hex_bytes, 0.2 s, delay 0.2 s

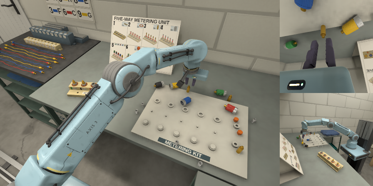R 208 517 585, 8 98 16, -91 0 42, 20. Base. Camera 599, -4 70 71, 100 5 0

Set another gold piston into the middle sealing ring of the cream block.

8107FE85A800800800B88800800800
